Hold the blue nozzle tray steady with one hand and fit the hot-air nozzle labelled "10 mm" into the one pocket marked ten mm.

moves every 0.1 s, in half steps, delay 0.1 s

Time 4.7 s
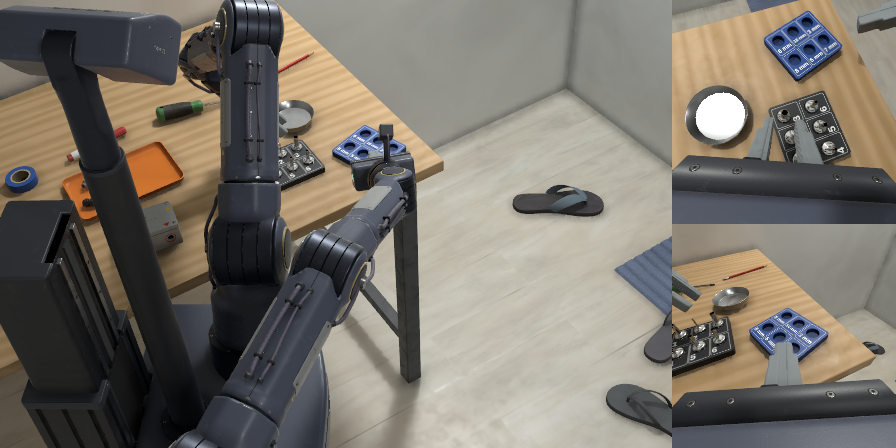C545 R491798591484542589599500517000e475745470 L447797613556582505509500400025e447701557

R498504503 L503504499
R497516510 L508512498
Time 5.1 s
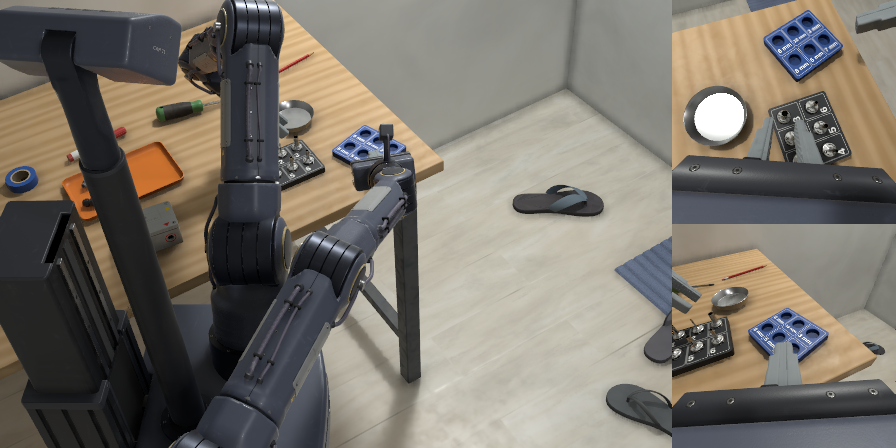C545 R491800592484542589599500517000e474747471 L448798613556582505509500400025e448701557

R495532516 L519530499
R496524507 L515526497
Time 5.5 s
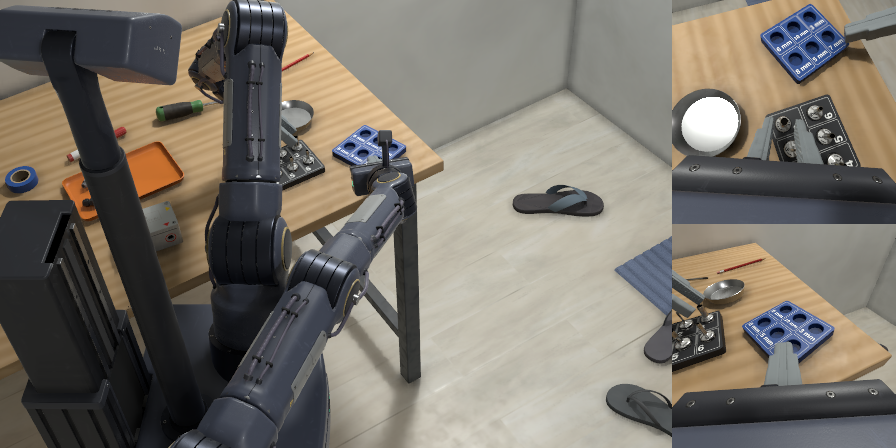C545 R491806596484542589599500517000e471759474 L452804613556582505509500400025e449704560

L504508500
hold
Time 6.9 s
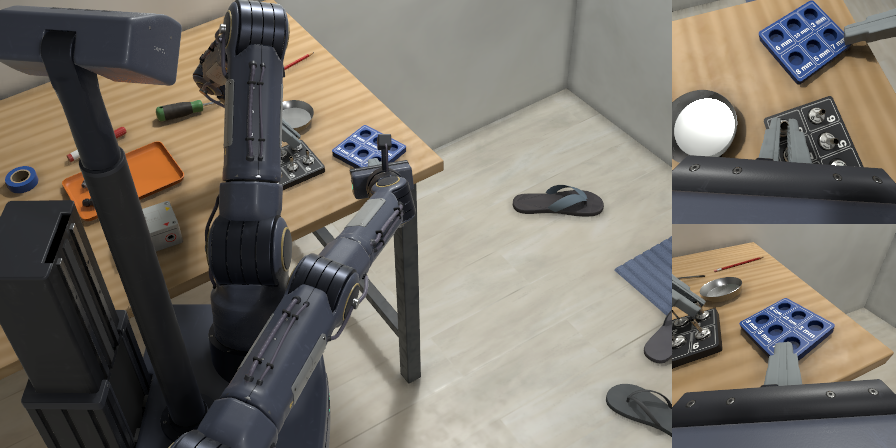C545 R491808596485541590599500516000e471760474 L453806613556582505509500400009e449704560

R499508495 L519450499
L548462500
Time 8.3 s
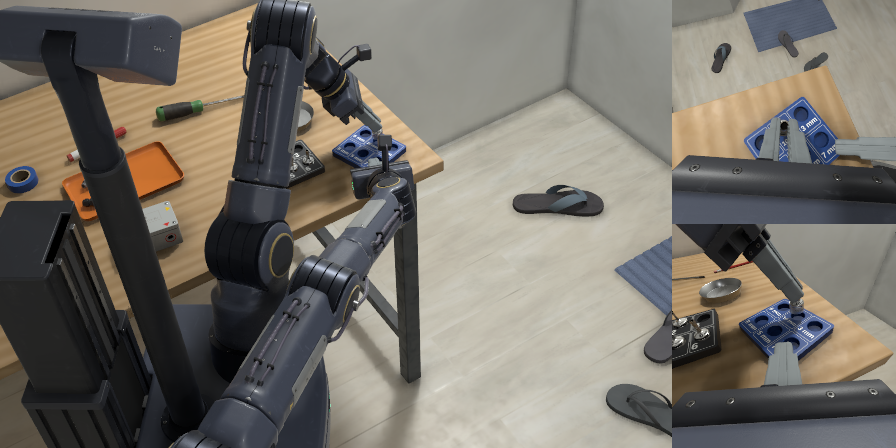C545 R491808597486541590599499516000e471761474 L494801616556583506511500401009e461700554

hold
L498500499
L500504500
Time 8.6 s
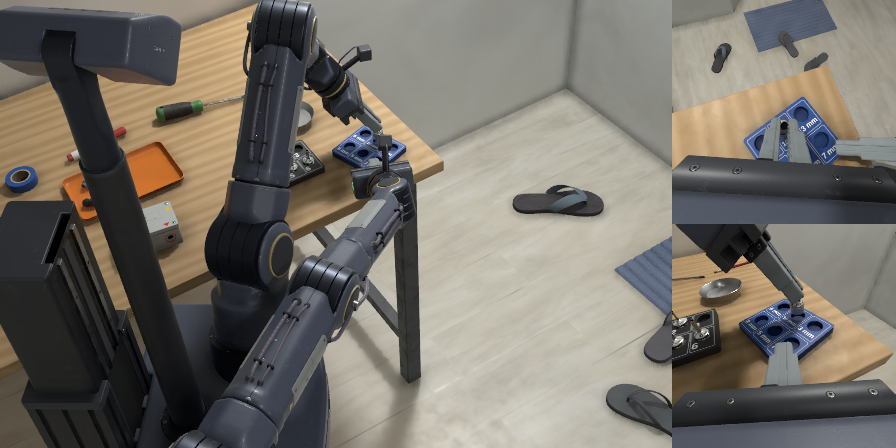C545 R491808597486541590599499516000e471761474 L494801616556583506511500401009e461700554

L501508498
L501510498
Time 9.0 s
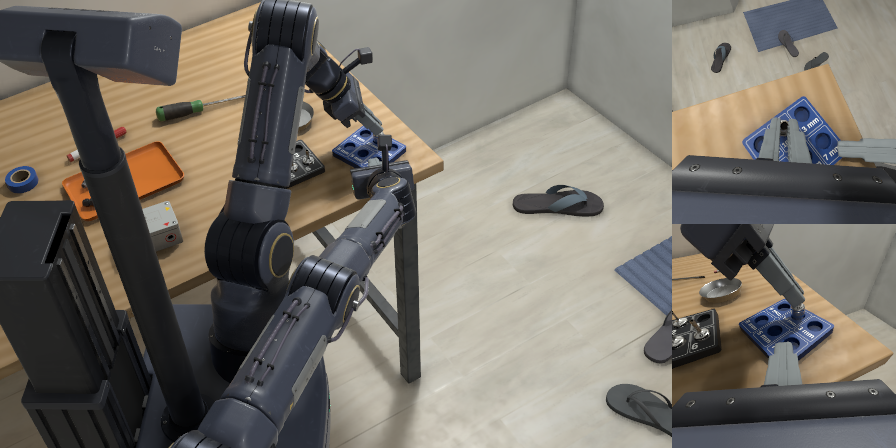C545 R491808597486541590599499516000e471761474 L495803616556583506511500401009e461701555

L498510499
L498508499
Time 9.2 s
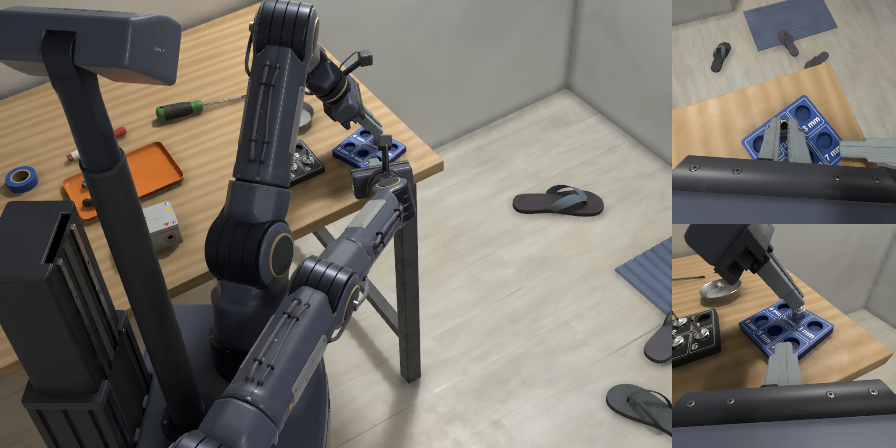C545 R491808597486541590599499516000e471761474 L495805616556583506511500401009e461702555

L498506499
L499506497
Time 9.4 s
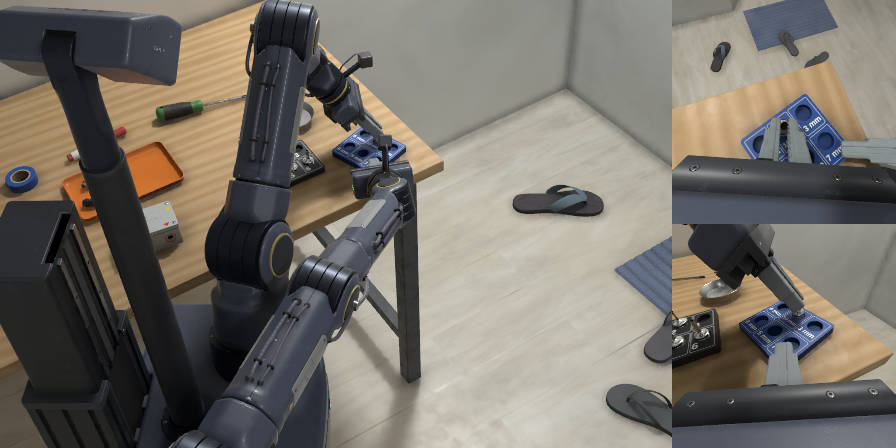C545 R491808597486541590599499516000e471761474 L495806616556583506511500401009e462702556

L499506497
hold
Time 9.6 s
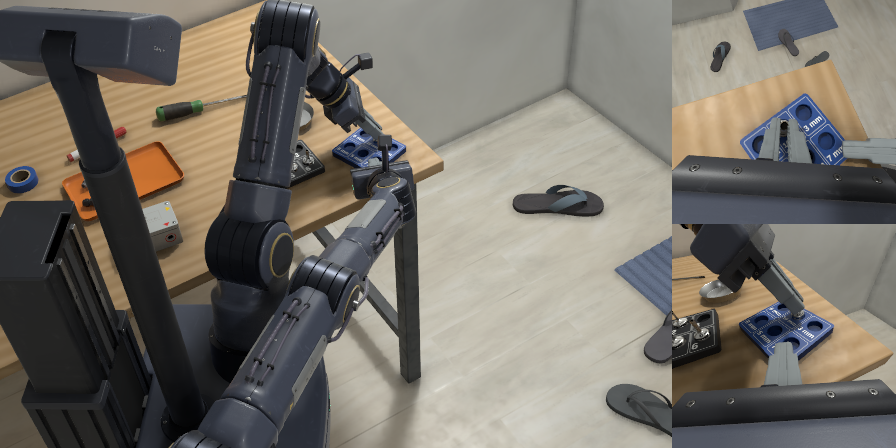C545 R491808597486541590599499516000e471761474 L495806616556583506511500401009e462703556

L498502499
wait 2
L498498499
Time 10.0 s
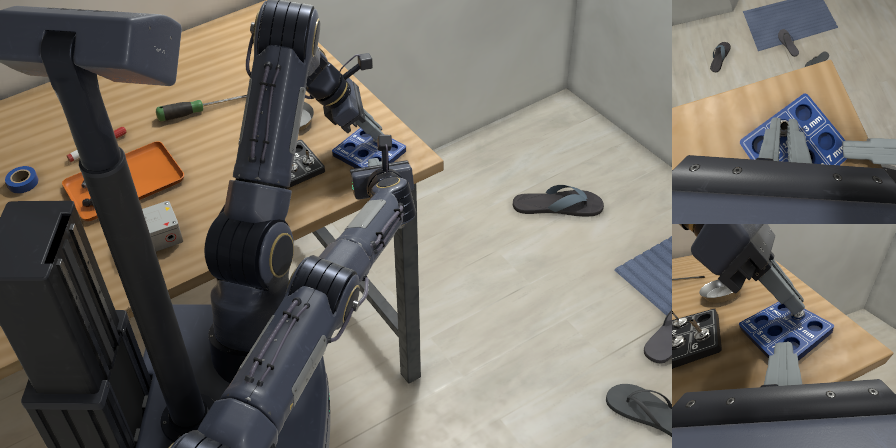C545 R491808597486541590599499516000e471761474 L494806616556583506511500401009e462703556

hold
hold
hold
L499498497500500500516
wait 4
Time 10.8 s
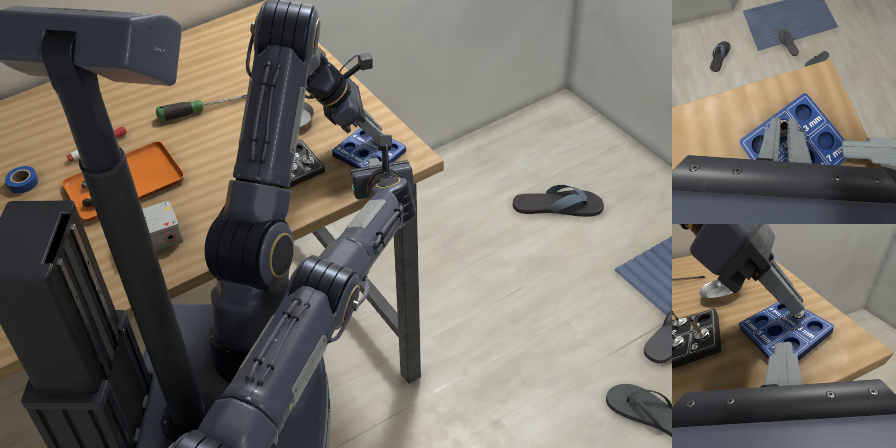C545 R491808597486541590599499516000e471761474 L495806616556583506511500401009e462703556

hold
R494504494 L498496499
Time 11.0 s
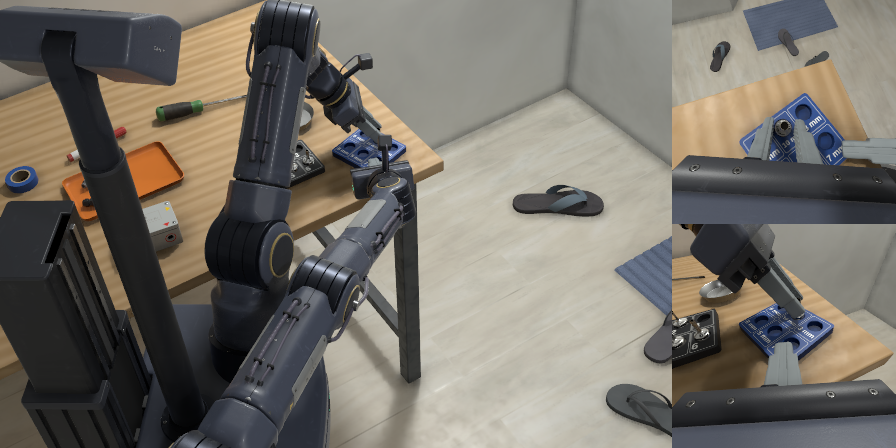C545 R491808597486541590599499516000e471761474 L495806616556583506511500401025e462703556

R495494493 L492488498
R497478489 L485474498500500500535
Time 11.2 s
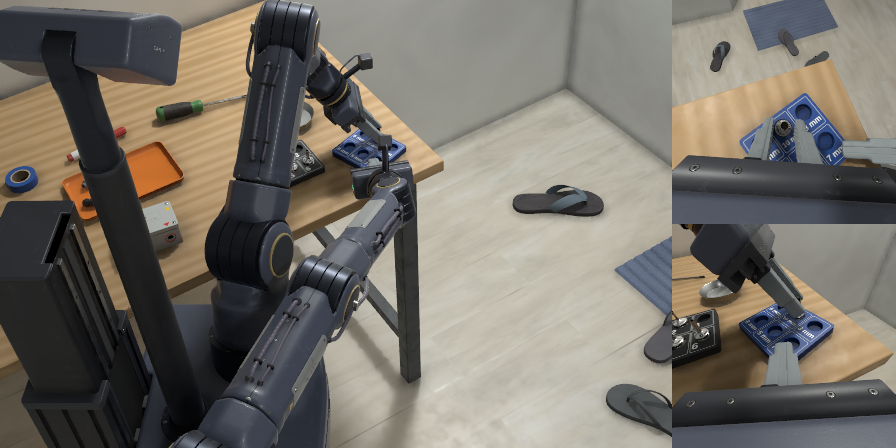C545 R491808596485541590599500516000e471761474 L495806616556583506511500401025e462703556

R502454480 L474454497
R505438464500500500540 L465434496
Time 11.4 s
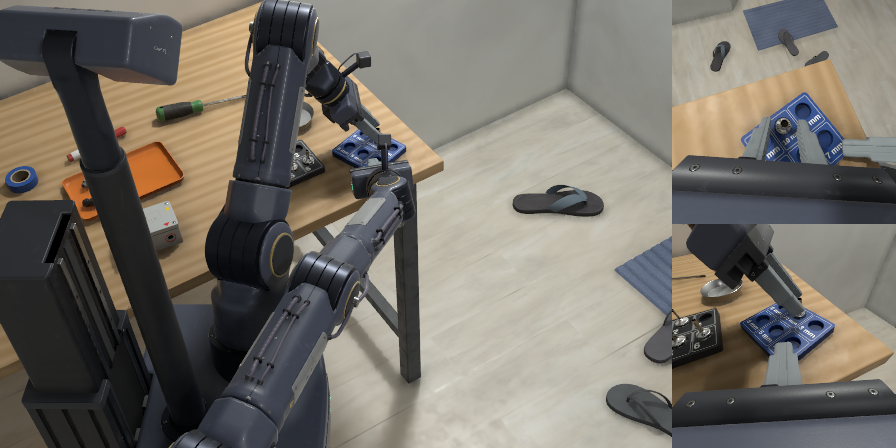C545 R491807596485542590599500516000e472758474 L493804616556583506511500401039e461702555

R509434441500500500540 L456418493
R508438426500500500540 L455416495
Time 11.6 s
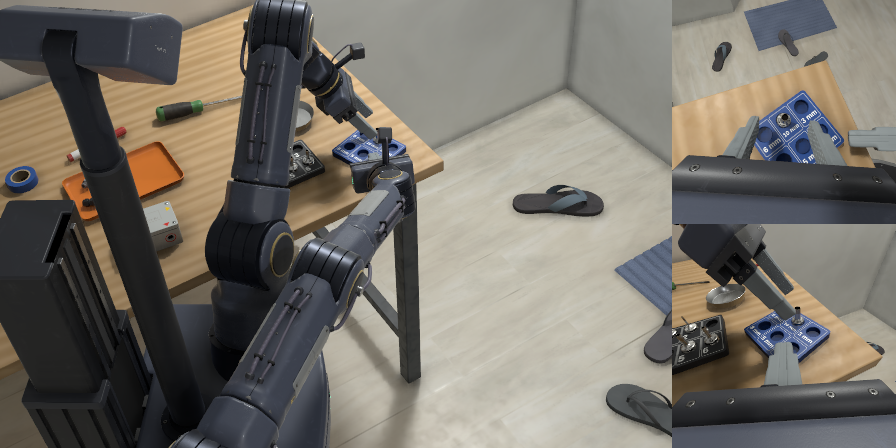C545 R491801593485542590599500516000e474748471 L490798616556583506511500401060e459698552

R507444428500498500540 L459424495
R507454437500498500540 L465436496
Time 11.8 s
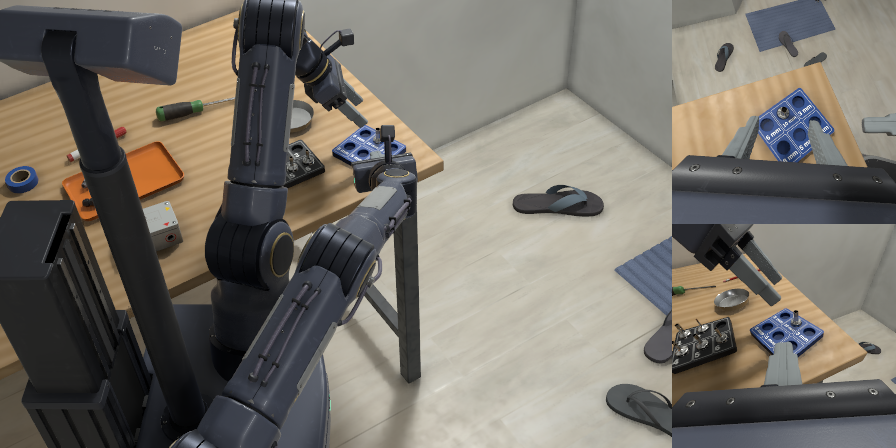C545 R493794586486541590599500516004e479736466 L486790615556583506511500401060e456694548

R505470455500500500540 L475456495
R501480470500500500528 L483472497
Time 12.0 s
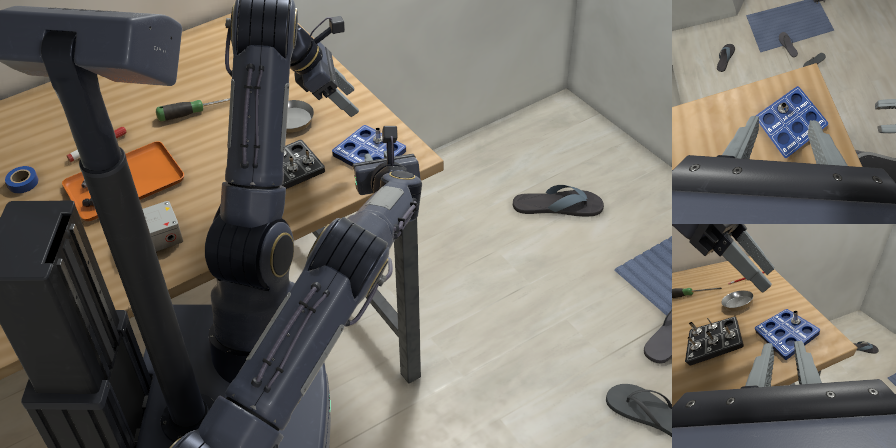C545 R493790579485541590599500517032e483729460 L482783615556583506511500401060e454692545

R498492487 L492488498
hold
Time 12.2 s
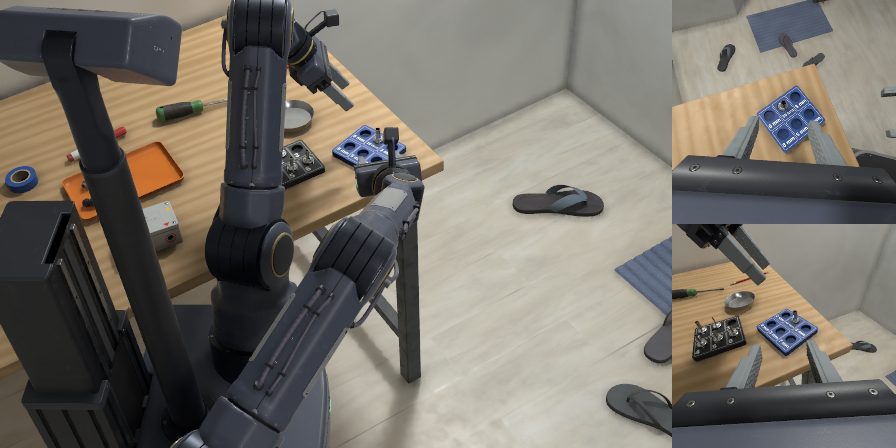C545 R494787576485541590599499516060e485726457 L480780614556583506511500401060e453691544

hold
hold
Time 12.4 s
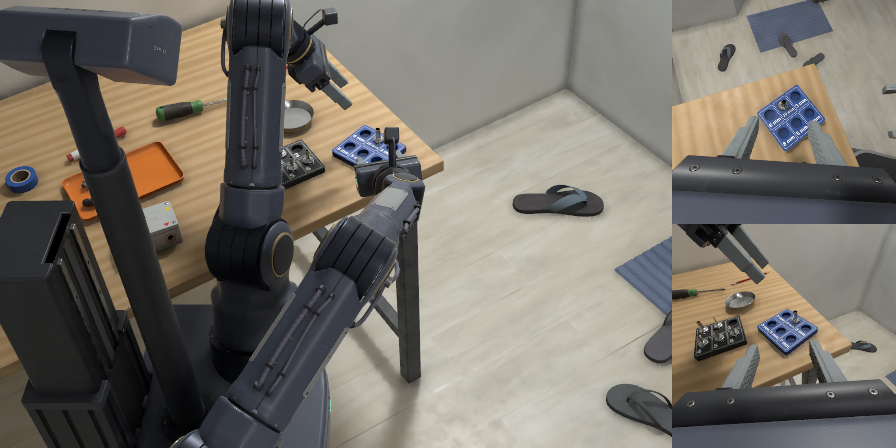C545 R494787576485541590599500516060e485725456 L480779615556583506511499401060e453691544

hold
hold
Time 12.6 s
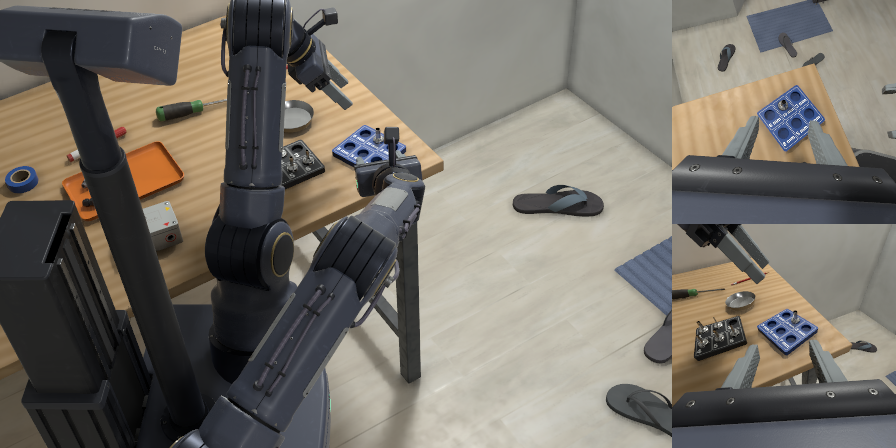C545 R494787576485541590599500517060e485725456 L480779615556583506511499401060e453691544

hold
hold
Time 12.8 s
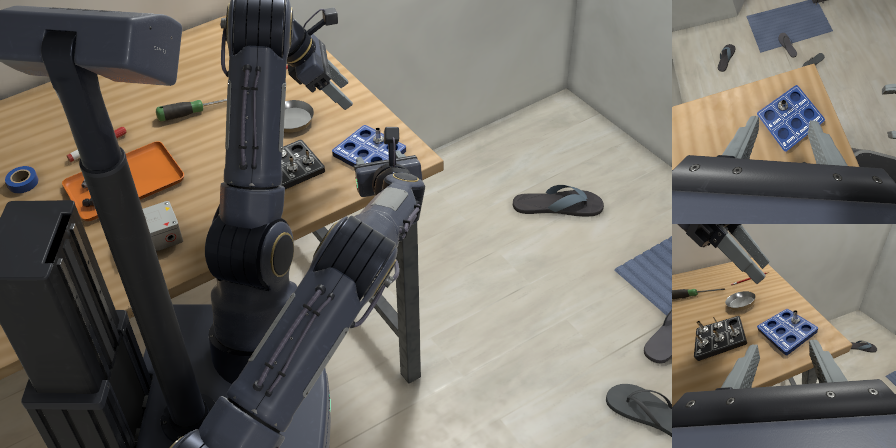C545 R494787576485541590599500517060e485725456 L480779614556583506511499401060e453691544

hold
hold
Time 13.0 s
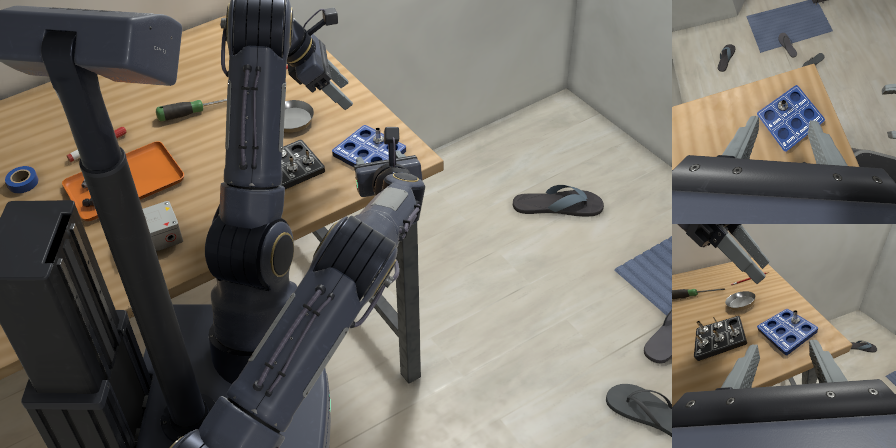C545 R494787576485541590599500517060e485725456 L480779614556583506511499401060e453691544

done
